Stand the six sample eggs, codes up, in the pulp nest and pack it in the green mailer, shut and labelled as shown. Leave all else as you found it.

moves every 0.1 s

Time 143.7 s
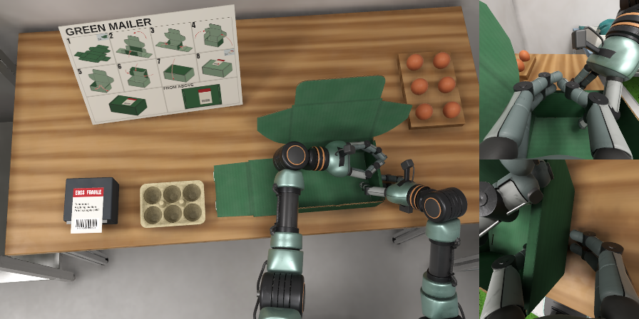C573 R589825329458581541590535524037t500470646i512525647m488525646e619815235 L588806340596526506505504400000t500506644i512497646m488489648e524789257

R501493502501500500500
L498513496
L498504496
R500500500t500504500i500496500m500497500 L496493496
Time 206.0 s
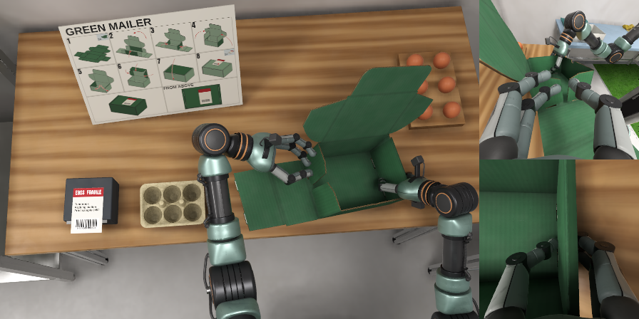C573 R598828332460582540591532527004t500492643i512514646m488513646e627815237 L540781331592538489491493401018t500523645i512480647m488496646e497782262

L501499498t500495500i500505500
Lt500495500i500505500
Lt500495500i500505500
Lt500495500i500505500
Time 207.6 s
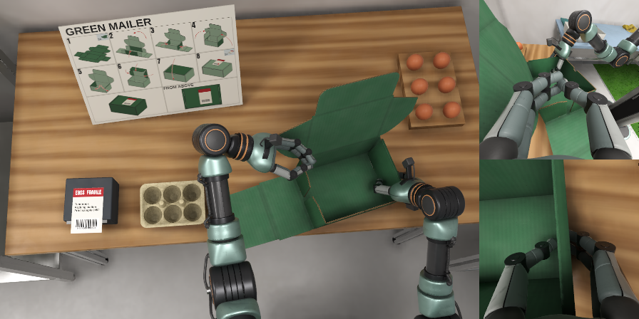C573 R596827331472586543594516529011t500489643i512517647m488517647e617814236 L540781330592538489491493401000t500506645i512497646m488497646e497782262

R501494498499499505500t500497500i500504499m500502499
R500493497499499505500t500498500i500502500m500501499 Lt500499499i500501499m500501499
R500493497499499504500t500499500i500501500
R500494497499498504500m500500499
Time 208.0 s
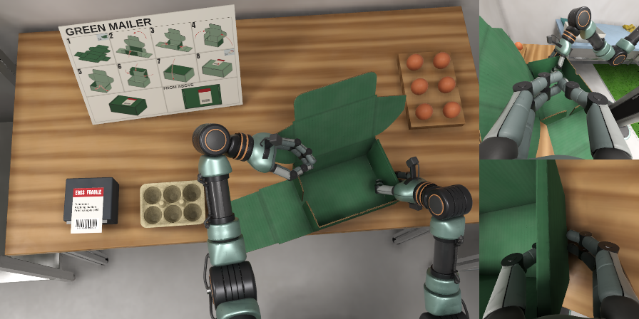C573 R596825331467585542593522530017t500485643i512519647m488520647e620814237 L540781330592538489491493401000t500506645i512497646m488497646e497782262

R501494498498498504500t500500499m500499499 Lt500498499m500502499
R501494498498499504500 Li500501500
R501494497499499504500t500501499
R501495497499499503500t500502499m500498500
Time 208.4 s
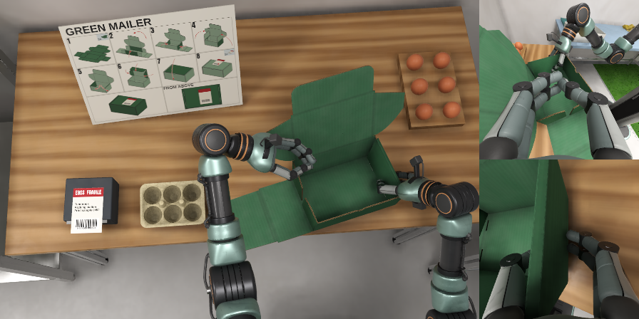C573 R597823330461583539591528531018t500485643i512519646m488520646e624814238 L540781330592538489491493401000t500506645i512496646m488497646e497782262

hold
hold
hold
R500501501500503500500t500502499m500497499
R499503502501506500500t500503500
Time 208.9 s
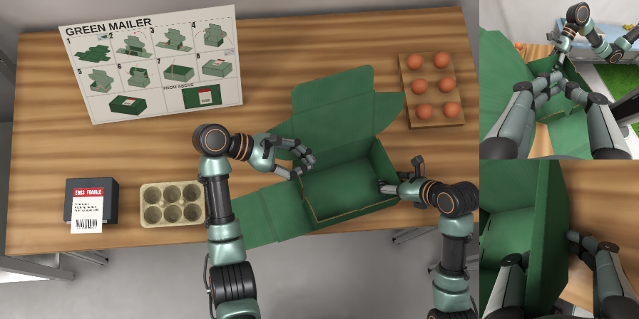C573 R597823330460584538591529531017t500485643i512519646m488520646e625814239 L540781330592538489491493401000t500506645i512497646m488497646e497782262

R499504502501507501500m500496499
R499504501500507500500 L500499498
R500504502500508500500
R500504502500507500500t500495501i500504500m500501500
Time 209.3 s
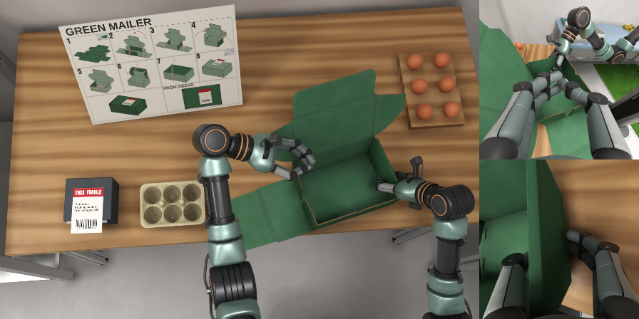C573 R596825331465583543594529520015t500487643i512519646m488519646e622815237 L540781330592538489491493401000t500506645i512497646m488497646e497782262

R500502501500505500500t500489502i500506500m500505500
Rt500486502m500506500
R500499499t500487501m500505500
Rt500491501m500504500
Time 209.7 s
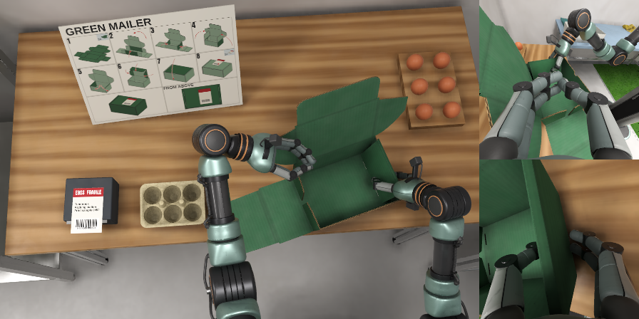C573 R596826332467583544594529516034t500473645i512525646m488525646e620815236 L540781330592538489491493401000t500506645i512497646m488497646e497782262

Ri500501500m500501500
hold
R500496499
R500493499t500502500
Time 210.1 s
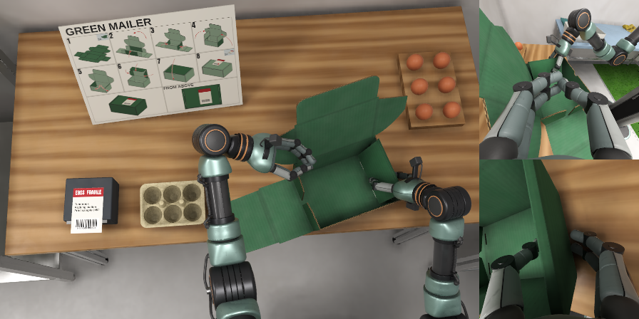C573 R596825332467583544594529516040t500468646i512525646m488526646e620815236 L540781330592538489491493401000t500506645i512497646m488497646e497782262

R500492500t500503500
R501492499t500504499i500497500m500497500
R501494499t500509498i500493499m500493499
Rt500513496i500490497m500490497
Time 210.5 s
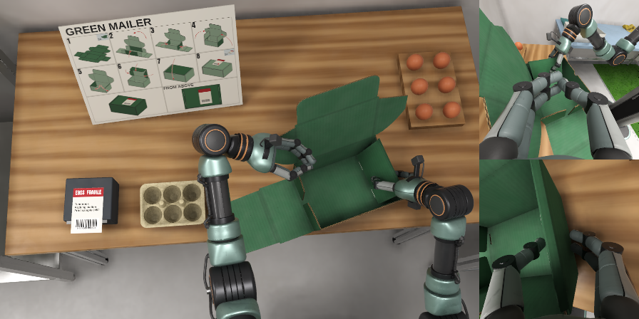C573 R596823332467583544594529516035t500471645i512523646m488525647e620814237 L540781330592538489491493401000t500506645i512497646m488497646e497782262

Rt500509497i500494498m500493498
Rt500505499i500496499m500493499
Rt500501501i500500501m500496500
Rt500499501i500502501m500497500 L500501497m500501500
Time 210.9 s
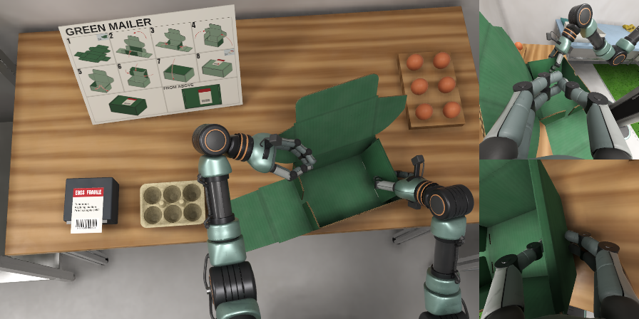C573 R596823332467583544594529516025t500476644i512517645m488522646e620814237 L540781330592538489491493401000t500506645i512497646m488497646e497782262

Rm500498500 L499512486500496504500t500507501i500492501m500493501
Ri500501501 L498523473500492507500t500521502i500479502m500479502
Ri500501501 L497532466501489508500t500529501i500474501m500467500
Rt500500501 L496536467501489509500t500526500i500473500m500473500
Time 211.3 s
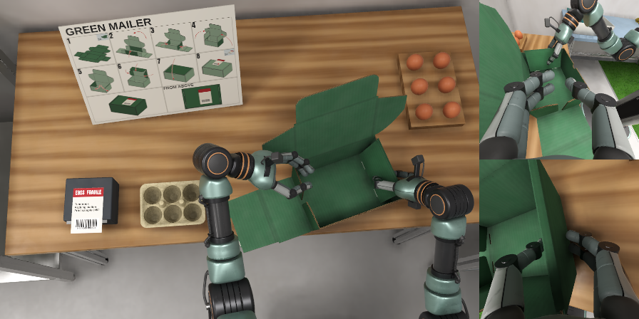C573 R596823332467583544594529516028t500475645i512519646m488522647e620814237 L539789322589546498501493400026t500523646i512480648m488480648e496796251

L495540472501489509500m500482499
Ri500501500 L494543478501490509500i500489499
L494545484502490509500
Rt500500499 L493546490502489510500
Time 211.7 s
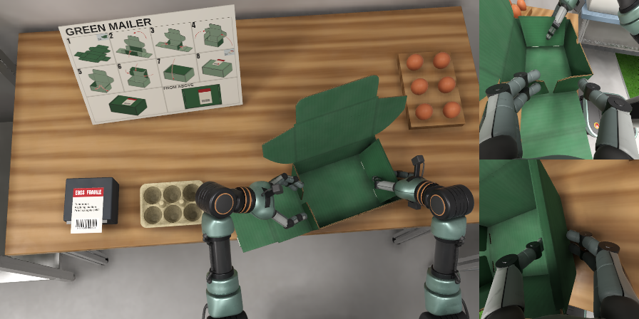C573 R596822332467583544594529516029t500474646i512519646m488522647e620814237 L536808313581557512517496402059t500539646i512463647m488463647e495809234

R500499499m500498500 L492545499503489510500
L492544506503490509500
Rt500501500m500499500 L495530507502493506500
L498513503501497503500
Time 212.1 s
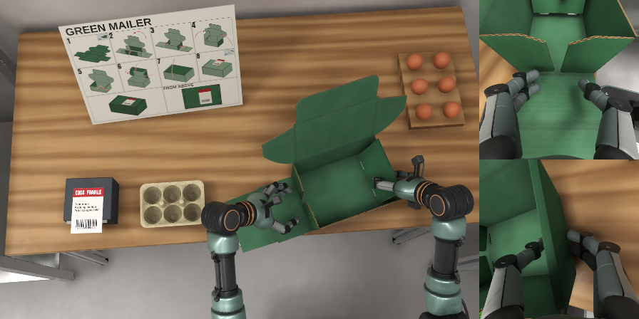C573 R596823332467583544594529516031t500473645i512520646m488522647e620814237 L533825314572565525531502405060t500539646i512462647m488462647e497814226

hold
hold
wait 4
L500498500
hold
